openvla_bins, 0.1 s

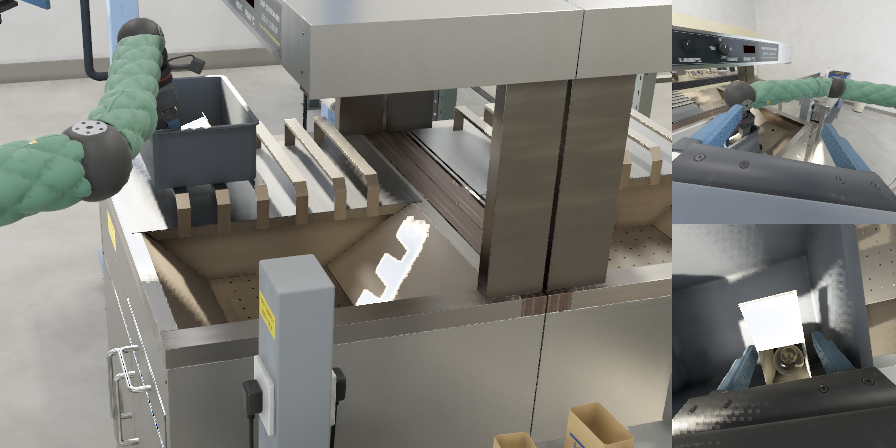R -307 -165 2175, 26 83 50, 31 42 -85, 76. L -584 -386 2062, 80 34 -50, -60 47 -65, 110. Camera 1149, 3 -90 -43

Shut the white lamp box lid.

139 126 132 127 127 129 177 128 128 128 128 128 128 255
